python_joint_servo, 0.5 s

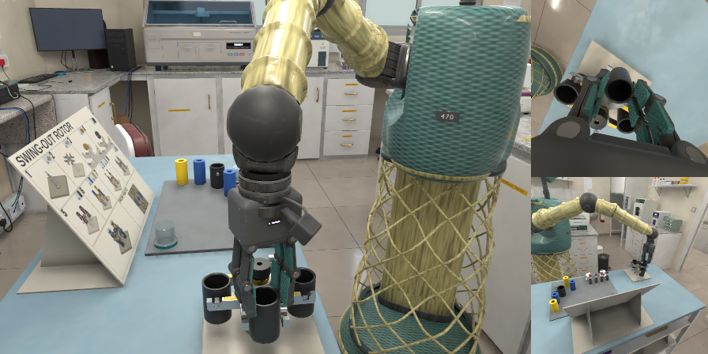R joints 115 9 25 56 -30 -66 -33, 987 -184 135, 0 -1 -100, 76 -65 0, 42. Torso joints 680. Camera 1387 5 475, -84 -40 -37, -43 90 1
arm.servo_j([2.010, 0.166, 0.442, 0.972, -0.523, -1.149, -0.580])
arm.gripper.move(0.042)
torso.move(0.680)

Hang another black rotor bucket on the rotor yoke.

arm.servo_j([1.990, 0.164, 0.436, 0.977, -0.524, -1.123, -0.578])
arm.gripper.move(0.032)
